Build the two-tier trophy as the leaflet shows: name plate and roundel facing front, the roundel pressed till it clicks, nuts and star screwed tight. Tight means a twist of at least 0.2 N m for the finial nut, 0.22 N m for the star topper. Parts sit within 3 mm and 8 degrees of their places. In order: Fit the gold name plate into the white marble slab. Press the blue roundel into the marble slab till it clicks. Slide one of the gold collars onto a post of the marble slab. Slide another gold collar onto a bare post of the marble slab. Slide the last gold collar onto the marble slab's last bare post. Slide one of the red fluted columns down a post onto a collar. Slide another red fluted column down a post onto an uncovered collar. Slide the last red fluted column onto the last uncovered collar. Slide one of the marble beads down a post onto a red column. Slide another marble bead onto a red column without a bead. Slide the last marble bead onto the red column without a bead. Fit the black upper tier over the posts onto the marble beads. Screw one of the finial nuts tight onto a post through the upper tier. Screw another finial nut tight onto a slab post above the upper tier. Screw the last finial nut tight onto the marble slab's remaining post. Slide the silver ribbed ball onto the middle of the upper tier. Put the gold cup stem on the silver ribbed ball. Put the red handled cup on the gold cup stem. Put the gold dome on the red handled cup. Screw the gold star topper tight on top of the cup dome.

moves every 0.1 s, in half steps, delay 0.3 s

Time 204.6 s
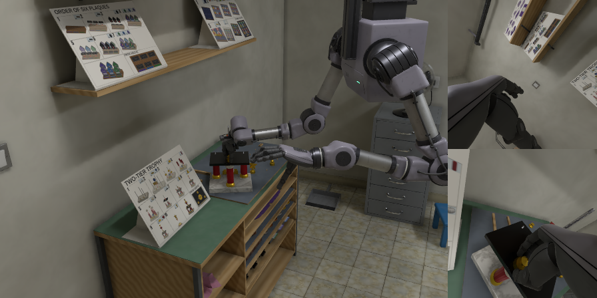C522 R494695699500600499445501583025t515527624i522566625m505567624r489540564l473538558e591642669 L524633531425565493565573482096t515512623i526395624m505394625r484394622l460398603e655636534

R497502497498606502500t503534487i499485494m500484494r500500497l500500497
R496500501500620500500t505535485i499482493m500485494
R497498503500618500500t507535485i498480493m500485494r500500497
R497498503500618500500t505527490i499485495m500489496l500500499
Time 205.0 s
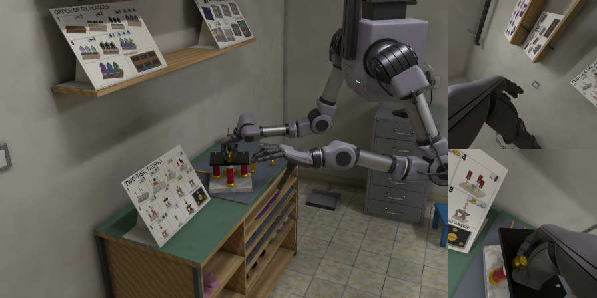C522 R495695699500600499434501575022t514528624i522564625m505565624r489540566l473538559e592642670 L525633531425565493565573482096t515512623i526395624m505394625r484394622l460398603e655636534

R497498503500618498500t502510498i500495499m500496499r500500501l500500501
R497498503500604498500t501500500i500501500m500501500
R500498502500526498500t501500500i500501500
R500500502500440500500i500501500
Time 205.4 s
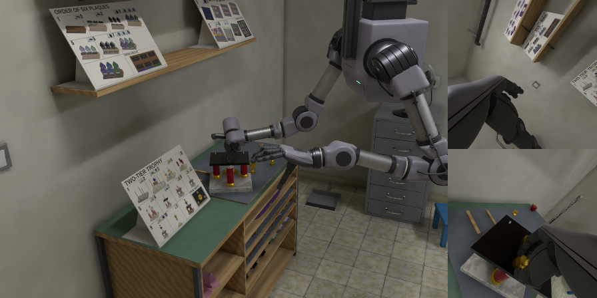C522 R494695699498600499512501599019t512529624i522563625m505563624r489540562l473538556e572634663 L525633531425565493565574482096t515512623i526395624m505394625r484394622l460398603e655636534

R504504499500392498500t501501499
R502502498500384500500
R498500500500382500500t500502499
R500500500500382500500t502505499i500498499r500500502l500500502
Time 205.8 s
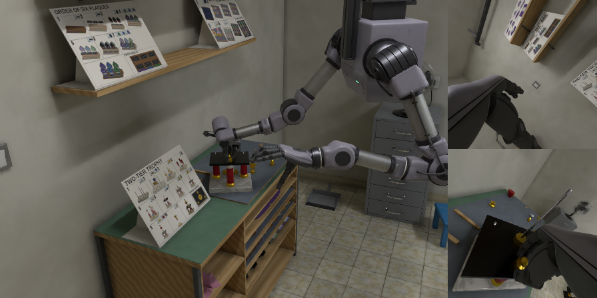C522 R494695700499600499524501597023t513527624i522565625m505565624r489540564l473538557e571634663 L525633531425565493565573482096t515512623i526395624m505394625r484394622l460398603e655636534

R500500500500382502500t503520495i499491497m500493498r500501500l500500501
R500500500500388502500t505533488i499484495m500487495r500501498l500500498
R500498500500428502500t504536484i499482494m500484493r500500497
Ri498481494m500483493r500500497
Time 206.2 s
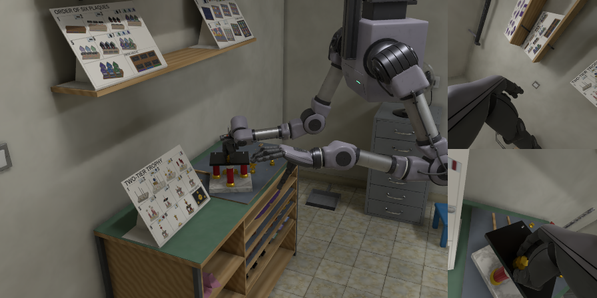C522 R494695699501600499453501588023t514527623i522565625m505565624r489540564l473538558e587641666 L525633531425565493565573482096t515512623i526395624m505394625r484394622l460398603e655636534

Rt503534485r500500497l500500498
Rt503532486i499483494m500484493l500500498
R498500502498506502500t503528489i499485495m500486494r500501497l500500498
R499500504498546500500t503525490i499488495m500489495l500501498
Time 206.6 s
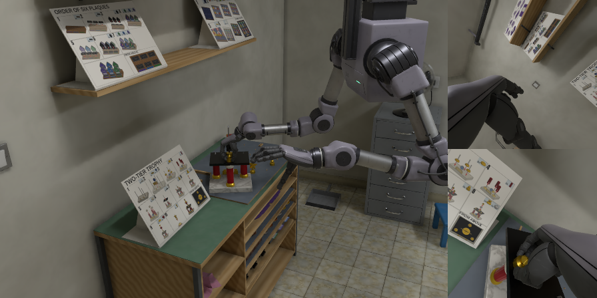C522 R495695699501600500415501553018t515531623i522564625m505564624r489541562l473538556e596643674 L525633531425565493565573482096t515512623i526395624m505394625r484394622l460398603e655636534

R499500504500588500500t503523492i499489496m500490496r500501497l500501498
R497500503502614498500t502521493i499490497r500501498l500501498
R499500504502618498500t502520493i499491497m500491496r500501498
R499500504500616500500l500501499
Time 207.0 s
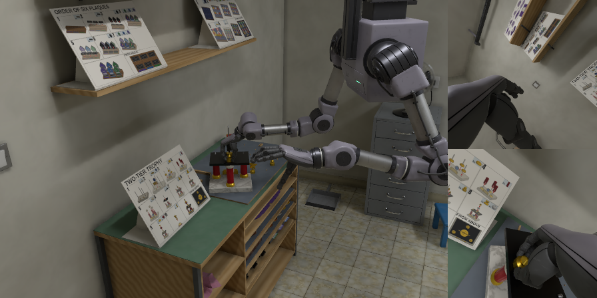C522 R494695699500600498422501562019t514530624i522563625m505564624r488542558l473538553e594642673 L525633531425565493565573482096t515512623i526395624m505394625r484394622l460398603e655636534

R501500504500618500500t502515495i500493498m500493497
R501500504500616498500t501505499i500498500m500498500
R502500502501602496500t501500500i500501500m500501500r500500501l500499501
R502498500500524498500t501500500
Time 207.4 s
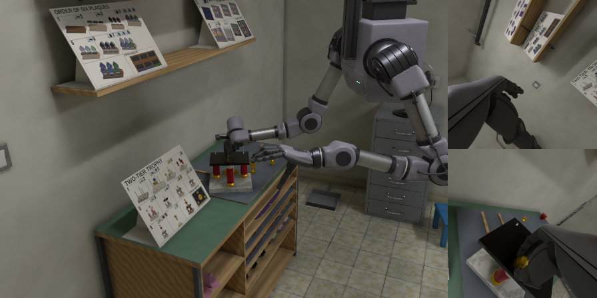C522 R494695699498600498502502600019t513529624i522563625m505564624r488543556l472539551e572634663 L524633531425565493565574482096t515512623i526395624m505394625r484394622l460398603e655636534

R500500500500442498500t501500500i500502500m500501500
R507506497498394498500i500502500
R503502497500384498500t499499500i500502500m500501500
R500500500500382500500
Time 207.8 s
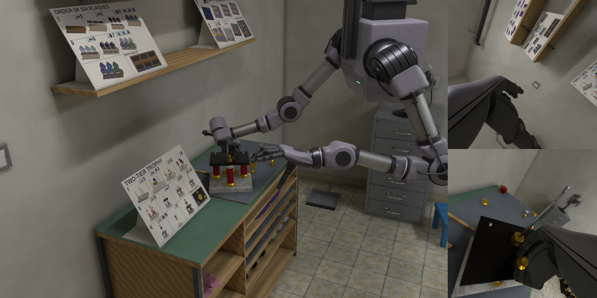C522 R493694700498600500548501588023t513527624i522563625m505566625r488543556l473539552e560626663 L524633531424565493565574482096t515512623i526395624m505394625r484394622l460398603e655636534

R500500498500380502500t502500500m500500501r500497510l500499507
R502500498500380502500i500497500m500497501
R502498498500394502500
R500498500500474502500m500496500r500500502l500500502
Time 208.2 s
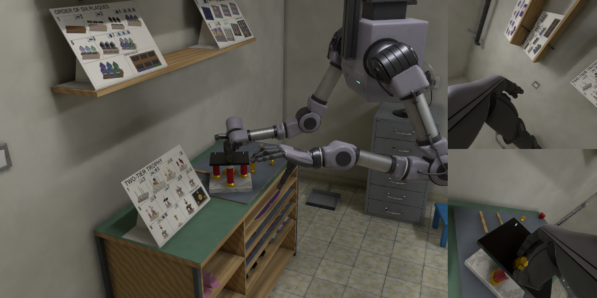C522 R494695699500600499473501596025t513526624i522566625m505566624r488543557l473539552e582639664 L524633531425565493565573482096t515512623i526395624m505394625r484394622l460398603e655636534

R498500500498558502500t501508498m500497498
R497502497498606502500t502523493i499491497m500491496r500500497l500500498
R498502500500616500500t504535486i499484494m500485492
R498500502502618500500t505536485i499483494m500483492r500500497l500500497
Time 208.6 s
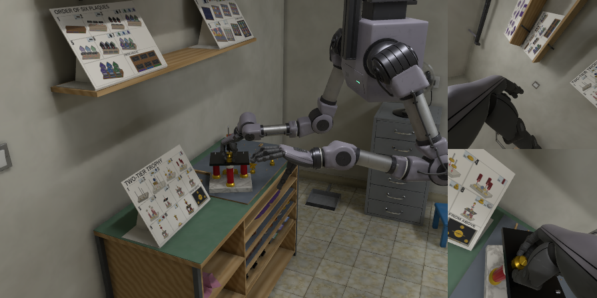C522 R495695700501600500424501565024t515526624i522565625m505563625r489540566l473538559e594642672 L525633532425565493565573482096t515512623i526395624m505394625r484394622l460398603e655636534

R498500502502618498500t503527490i499488496m500488495
R497500503500618498500t502509498i500496499m500496499r500500501l500500501
R499498504500602498500t501499500i500501500m500501500
R500498502500524500500
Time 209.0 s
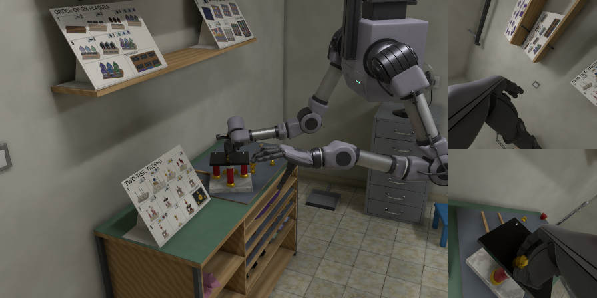C522 R494695699499600499491501600019t514529624i522563625m505562624r489540563l473538557e578637663 L525633531425565493565574482096t515512623i526395624m505394625r484394622l460398603e655636534

R498500500500442500500t502500500i500501500
R505504497498392498500i500501500
R503502497500382498500
R500500498500382500500
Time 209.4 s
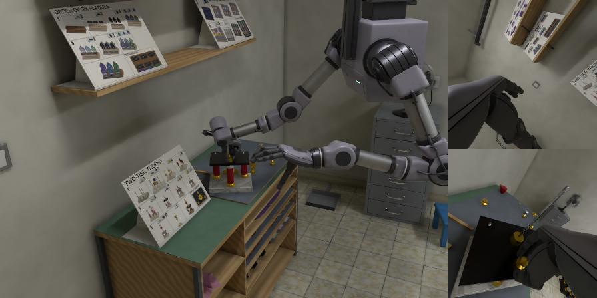C522 R493694700498600500548501588023t514527624i522564625m505565625r489540564l473538558e560626663 L524633531425565493565574482096t515512623i526395624m505394625r484394622l460398603e655636534

R500502498500380502500t500500501m500501500r500500502l500500502
R500500500500380502500i500497501
R500498498500396502500t501507499i500498500m500498500r500500501l500500501
R500500500500474502500t502522493i499492497m500490496r500501498l500500498
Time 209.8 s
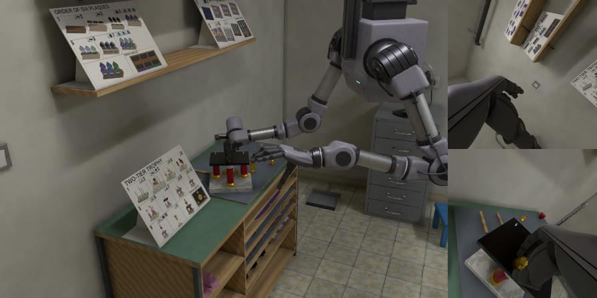C522 R494695699500600499473501596023t515526624i522565625m505564625r489540564l473538558e582639664 L524633531425565493565573482096t515512623i526395624m505394625r484394622l460398603e655636534

R500502500498560502500t503534486i499485494m500484494r500500497
R496500499500606502500t502530488m500487495r500500497l500500497
R498500502500614500500m500487494r500500497
R497500503500616500500t504529488r500500497l500500498
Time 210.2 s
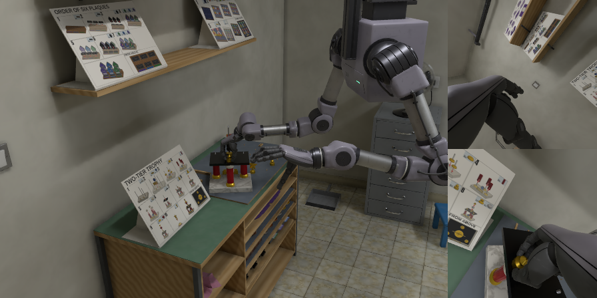C522 R495695699500600499429501570020t515529624i522564625m505563624r489540565l473538558e591642669 L525633531425565493566573482096t515512623i526395624m505394625r484394622l460398603e655636534

R497500503500618498500t503522493i499490497m500490496r500500498
R499498504500616498500t501508498i500497499m500497499r500500501l500501500
R499498504500602498500t501500500i500501500m500500501r500500502l500500501
R500498502500526498500t501500500i500501500m500501500
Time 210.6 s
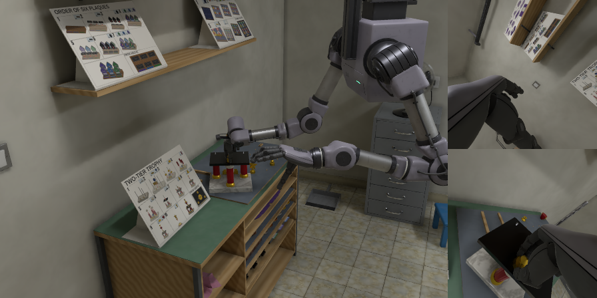C522 R494695699499600499502501600019t513529624i522563625m505563624r489540561l473538556e572634663 L525633531425565493565574482096t515512623i526395624m505394625r484394622l460398603e655636534

R498500500500442498500t501500500i500502500m500501500
R505504497500394500500m500500499
R502502498500384500500t500500499i500501500
R500500500500382500500
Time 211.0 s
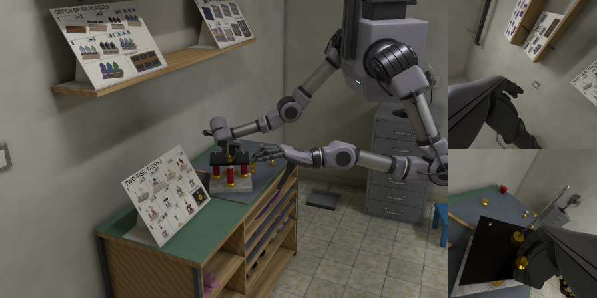C522 R493694700499600500548501588023t513527624i522564625m505565626r489540562l473538556e560626663 L524633531425565493565574482096t515512623i526395624m505394625r484394622l460398603e655636534

R500500500500382500500t501501500i500501501m500499501r500500504l500500503
R502500500500380502500t501499501i500498501m500496501
R502500500500396502500i500497501m500501501
R500500500500472502500t500501500i500497500m500499500
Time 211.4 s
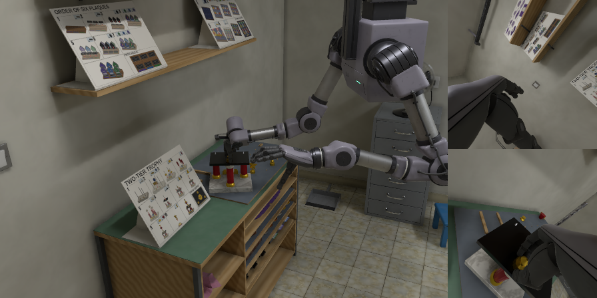C522 R494695699500600499473501596024t514526624i522566625m505565625r489540563l473538556e582639664 L525633531425565493565573482096t515512623i526395624m505394625r484394622l460398603e655636534

R498500500498558502500t501515496i500493498m500493497r500500498l500500499
R495502497498608502500t503529490i499487495m500486494r500500497l500500497
R498500502500618500500t505535485i499483493m500484492
R498500502500620500500t506533487r500500497
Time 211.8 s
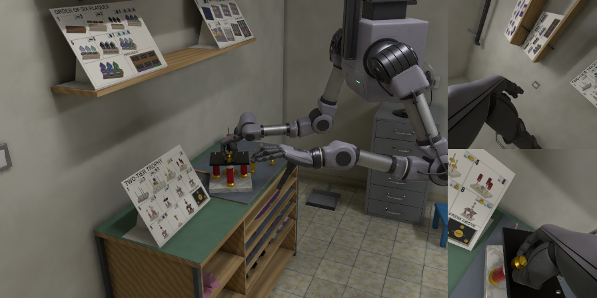C522 R495695700500600500428500569024t515526625i522565626m505564626r489540566l473538559e592642670 L525633531425565493565573482096t515512623i526395624m505394625r484394622l460398603e655636534

R498500502500620500500i499484494m500485493r500500497l500500498
R498498502500620498500t506532487l500500498
R498498502500612498500t506528490i499487496m500487495r500500497l500500498
R498498502500574498500t506525491i499488496m500489495l500501498
